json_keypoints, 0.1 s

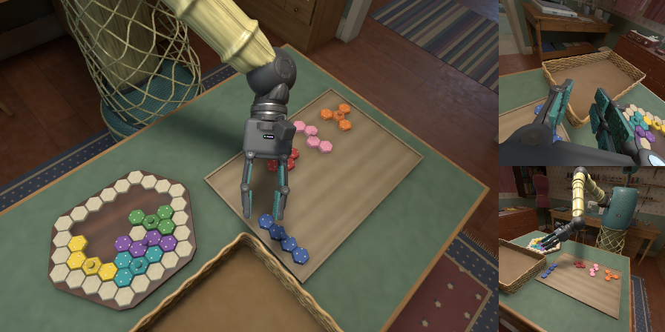R 1016 -408 176, 56 -66 -51, -77 -64 -1, 40. Camera 1124 -614 676, -31 43 -85, 74 67 7
{"arm": {"points": [949.5, -329.1, 237.0, 1039.2, -388.5, 176.0, 993.3, -427.2, 175.6]}}

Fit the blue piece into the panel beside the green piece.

{"arm": {"points": [988.4, -293.5, 207.9, 1067.2, -366.9, 147.0, 1015.6, -397.5, 146.5]}}
